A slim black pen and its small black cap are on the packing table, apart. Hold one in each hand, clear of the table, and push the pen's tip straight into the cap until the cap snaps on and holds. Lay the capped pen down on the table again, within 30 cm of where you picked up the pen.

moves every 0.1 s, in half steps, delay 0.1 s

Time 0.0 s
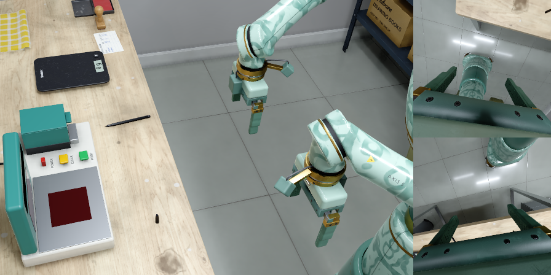C545 R534707476499600499529500404110e586629522 L559695390500600499470501595110e624650361

hold
R500500500500474500500 L495498504
R500500500500436500490 L484496509499502502490
R500498500500408500500 L472494517500504506500
R500498500500400500490 L463492522500506508490
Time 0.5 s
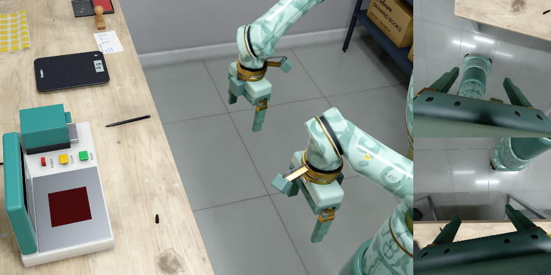C545 R534707476499600499556500417100e585628522 L557694392499600499471501596100e622649361

R500500500500398500500 L459492523500506508500
R502500499500398500490 L457490523499506511490
R500498500500398500500 L457490523499506511500
R502498501500398500490 L457490525500508513490
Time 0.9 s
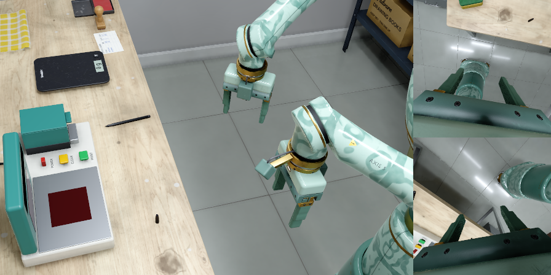C545 R534707476499600499597501476080e584626523 L548693396493600499475500597080e616646362

R500500500500398500500 L457490523500508513500
R502500499500398500500 L457490523500508513500
R500500500500426500500 L468492520501508510500e470478490
R500498500500464500500 Le467478468
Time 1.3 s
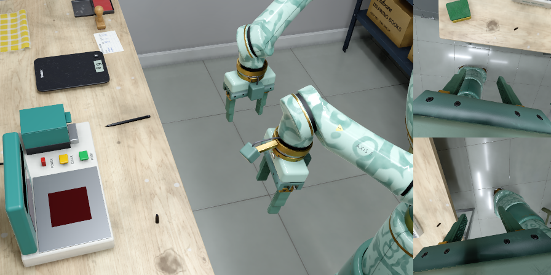C545 R534707476499600499589501546070e582624523 L539691401485599499480498598070e609642364

R500498500500490500500 L498498501e467476453
Le465474454
Le464468457
Le463462461
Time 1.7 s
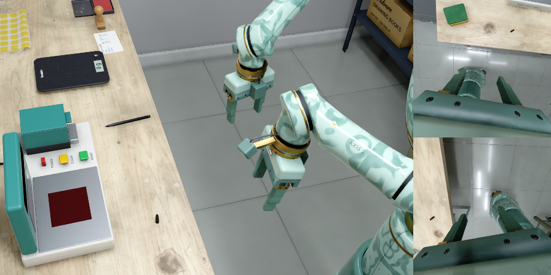C545 R534707476499600499584501553070e582624523 L538691402483598499482498598070e603637357

R500500500500490500490 L497500503500502500490e465462473
R502500499500452500500 L481496512499504504500e472470498
R491494505501426502500 L466492521501506510500
R456476526499440504500 L457488525500510513500
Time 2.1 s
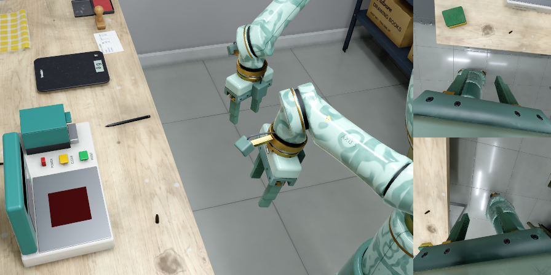C545 R534707476499600499571501570060e582624523 L535690403480598499483498599060e596630352

R424458546497464509500 L456490526500510513500
R409448552495474512500 L456490526500510515500e482476524
R409448552496474514500 L457490523500510515500
R411450550498472513500 L459490523500510515500
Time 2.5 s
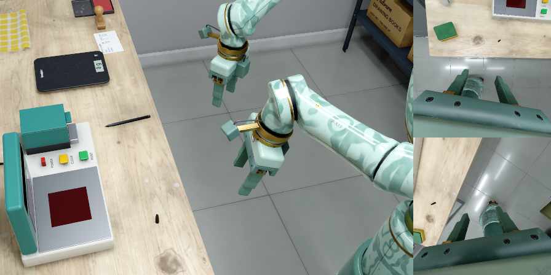C545 R518698485493600497549506587060e579619525 L526688409471596500491497600060e593625357

R409448552498470515500 L459492523498508515500
R409448550499468517500 L459490523498508515500
R409450550499468519500 L461490524500510515500
R409452550500466521500 L461492522500510515500
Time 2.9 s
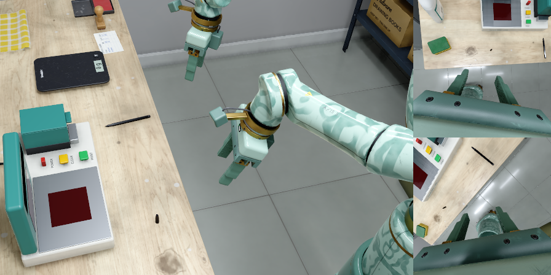C545 R499688495483598493527512595060e575615525 L517687413462592501497497600060e590622364

R414456549502466520500 L462494520500510513500
R428466538501472518500 L468494518499508511500
R445478531502478514500 L475494516499506511500
R461488522503486510500 L483496512
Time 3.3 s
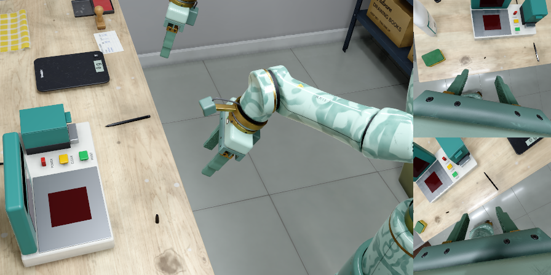C545 R483680505473595488504514599060e569613521 L509686417454589504504498600060e589618371

R475494514502492508500 L489498505501502504500
R489496503501496504500 L497498503501502502500
R498498501
hold
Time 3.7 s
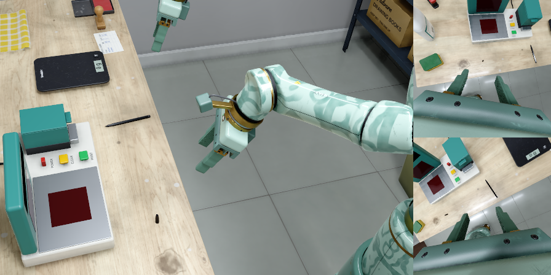C545 R478678507470594487498513599060e566613518 L507685419452588505506498600060e589616375

L502500499
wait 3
R502498499
Re503508503 Le496504493
hold
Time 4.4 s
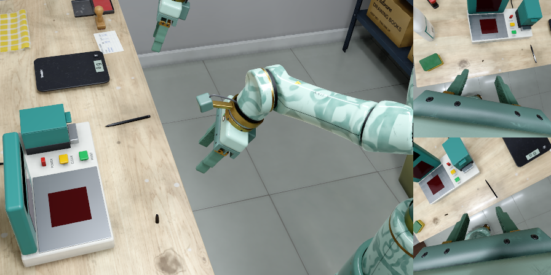C545 R478678507470594487498513599060e566613518 L507685419452588505506498600060e589616375

Re502510506 Le497512489
R500496500 L500496500
Re502512508 Le496518487
Re502514508 Le496520487
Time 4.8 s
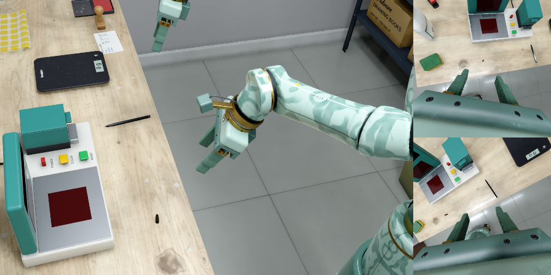C545 R478678507470594488498513599060e566615519 L507685419452588505506498600060e588618373

Re503516510 Le495524485
Re500514508 Le494520487
R500498500e500516508 Le494522487
Re500518508 Le494524487
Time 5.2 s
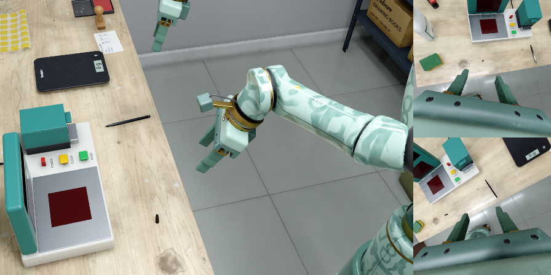C545 R478678507470595488498513599060e567618520 L507685419452588505506498600060e587623370

Re501520510 Le493524485
Re501522510 L499498498e493526485
Re500522508 Le494526487
Re500524508 L502498499e493528490
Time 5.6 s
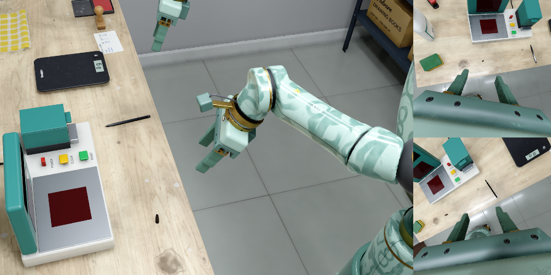C545 R478678507470594488498513599060e567622522 L507685419452588505506498600060e586628367

Re500524508 Le492528488
Re498526509 Le493530490
R499498498e498526507 Le491530490
Re498528507 Le491530492
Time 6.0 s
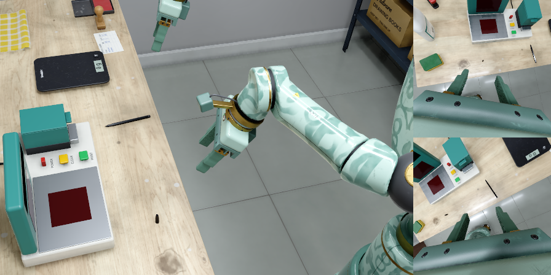C545 R478678507470594488498512599060e567627524 L507685419452588505506498600060e584634365

Re498528507 Le491530492
Re498528507 Le491530492
Re497528505 Le490530495
R500498500e497528505 Le490528495
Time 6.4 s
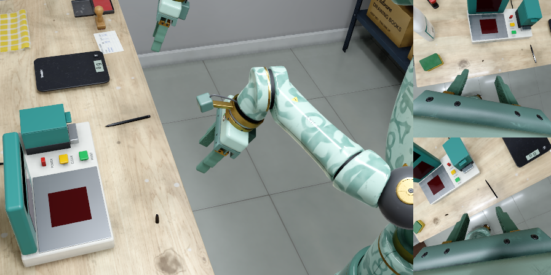C545 R478678507470594488498512599060e566633525 L507685419452588505506498600060e582640363

Re495530504 Le490528495
Re495532504 Le490530495
Re495532504 Le491530497
Re494530502 Le489528497
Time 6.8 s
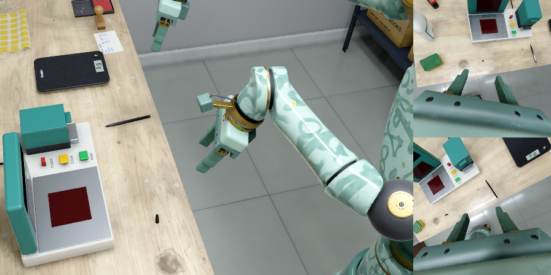C545 R478678507470594487498513599060e565639526 L507685419452588505506498600060e580646362

Re494530502 L501500498e489528497
Re492530500 Le489528499
R499498498e492530500 Le489526499
Re491530498 Le488526502
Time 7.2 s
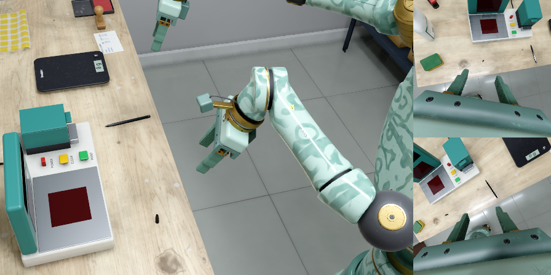C545 R478678507470594488498513599060e564645527 L507685418452588505506498600060e578652361

Re491530498 Le488524502
Re491530498 Le488524502
Re491530498 Le488524502
Re489530499 Le488522502
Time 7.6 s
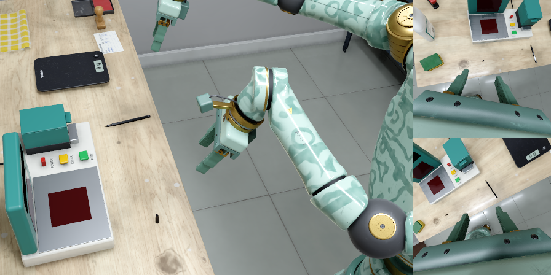C545 R478678507470594487498513599060e562651526 L507685418452588505506498600060e575658361

Re489530497 Le488522502
Re489528497 Le488522502
Re489528497 Le488522502
Re486530496 Le488522502
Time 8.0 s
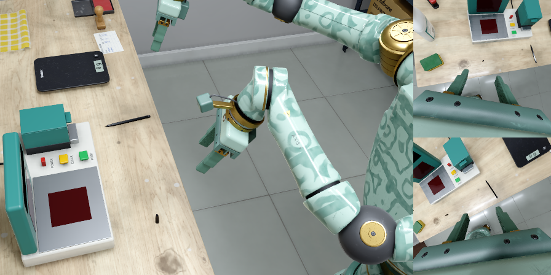C545 R478678507470594487498513599060e560657526 L507685419452588505506497600060e573662361

R500500500e488526495 L500500500e488518502
Re491520497 Le490516503
Re491518497 L502500499e492514502
Re493518496 Le494512500
